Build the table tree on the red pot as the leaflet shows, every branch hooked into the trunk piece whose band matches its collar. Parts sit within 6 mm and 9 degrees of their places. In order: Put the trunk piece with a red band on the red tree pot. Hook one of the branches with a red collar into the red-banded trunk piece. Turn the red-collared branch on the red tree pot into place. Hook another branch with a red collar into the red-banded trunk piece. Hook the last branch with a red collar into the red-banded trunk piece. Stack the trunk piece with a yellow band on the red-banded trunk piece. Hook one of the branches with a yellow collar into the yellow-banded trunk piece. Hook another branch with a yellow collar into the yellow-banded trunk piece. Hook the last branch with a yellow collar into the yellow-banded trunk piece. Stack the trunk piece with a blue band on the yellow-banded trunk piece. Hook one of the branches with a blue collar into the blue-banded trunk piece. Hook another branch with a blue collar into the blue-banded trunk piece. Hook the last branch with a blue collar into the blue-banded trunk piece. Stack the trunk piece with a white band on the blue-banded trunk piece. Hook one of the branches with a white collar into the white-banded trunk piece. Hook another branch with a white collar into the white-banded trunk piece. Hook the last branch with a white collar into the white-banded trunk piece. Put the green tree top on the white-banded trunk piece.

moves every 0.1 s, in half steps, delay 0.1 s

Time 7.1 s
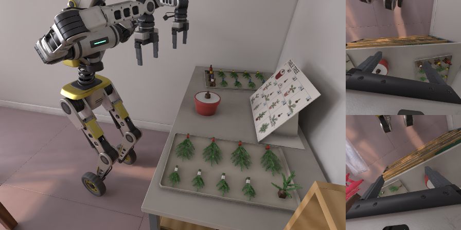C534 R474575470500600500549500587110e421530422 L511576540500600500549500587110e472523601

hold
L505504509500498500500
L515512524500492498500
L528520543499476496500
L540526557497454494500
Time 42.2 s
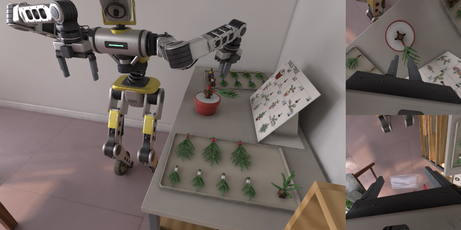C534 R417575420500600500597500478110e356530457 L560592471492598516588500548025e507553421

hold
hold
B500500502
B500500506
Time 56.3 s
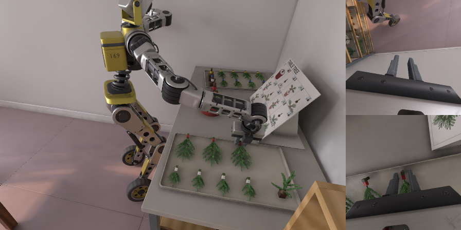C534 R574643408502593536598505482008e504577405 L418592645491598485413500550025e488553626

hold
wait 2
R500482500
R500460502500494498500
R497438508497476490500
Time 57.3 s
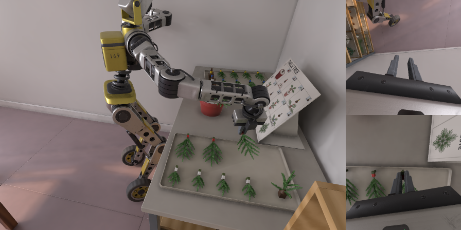C534 R573627412503595532598491517008e500568401 L418592645491598485413500550025e488553626

R495466527491432475500
R494470529491432477500
R494472531491432479500
R492474533491432479500
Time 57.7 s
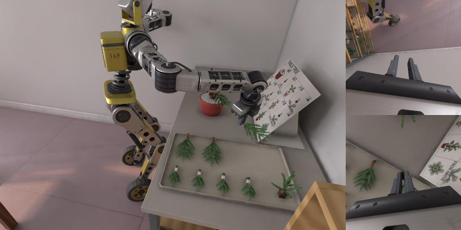C534 R572620418505596527574478563008e497564400 L418592645491598485413500550025e488553626

R492476533489432479500
R490480535490432481500
R490480535490432481500
R488482536490432483500
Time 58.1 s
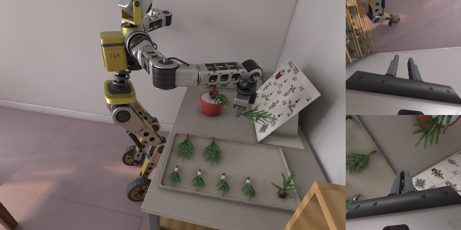C534 R570615425506597523530477592008e496561399 L418592645491598485413500550025e488553626

R489484538490432483500
R487486540488432483500
R485486538488430483500
R483486538488430485500
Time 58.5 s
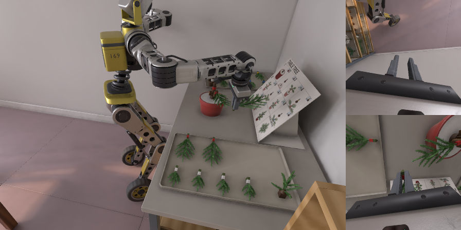C534 R568611434509598518477485596008e495560399 L418592645491598485413500550025e488553626

R483486540488432487500
R481488541487432490500
R481488541487430490500
R479488543487430490500
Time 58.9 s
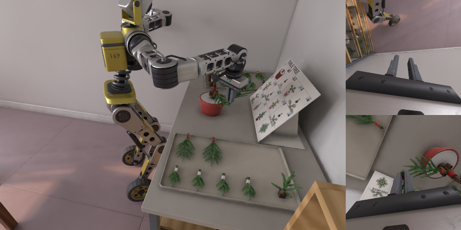C534 R564608442510599513431497573008e497562400 L418592645491598485413500550025e488553626

R477488543487430490500
R475488543487430490500
R475488543485430492500
R475488543485430494500
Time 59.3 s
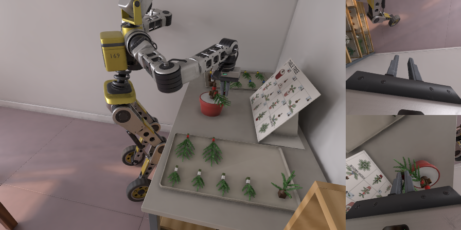C534 R559605452512599508404509527008e500567401 L418592645491598485413500550025e488553626

R475488543485430494500
R473490544485430494500
R471490544483430496500e535526524
R474492546484430498500e537518525
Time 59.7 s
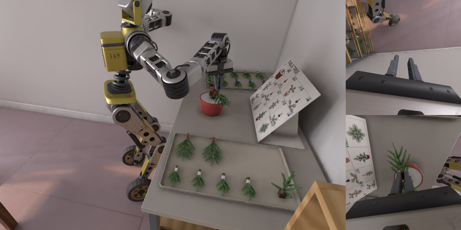C534 R554603461514599503404514474008e507574406 L418592645491598485413500550025e488553626

R474492546484430498500e538506527
R474492546484432498500e535494524
R474494548484432498500e538486527
R471498554484434500500e542486533
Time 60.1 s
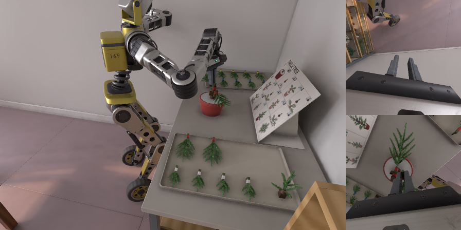C534 R548601471515599497431509428008e516573412 L418592645491598485413500550025e488553626

R469506560486440502500e545486541
R474522552490458501500e534490532
R484536536496478501500e519494520
R494540517e502498504
